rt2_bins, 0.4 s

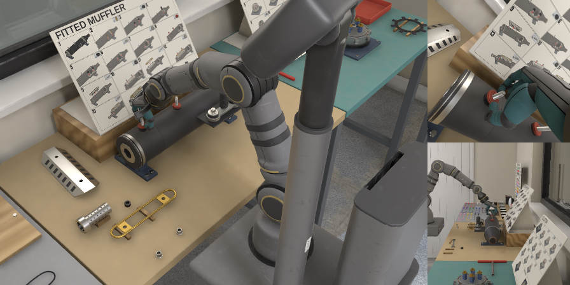R 548 -24 943, 0 0 -100, 98 -18 0, 10, tips 15 23 91, 15 53 92, 5 37 57. Base. Camera -328 648 1828, 51 -55 -66, -74 -68 0

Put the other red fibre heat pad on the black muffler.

0 129 127 126 128 128 128 236 128 128 128 128 128 128 128 128 128 128 128 128
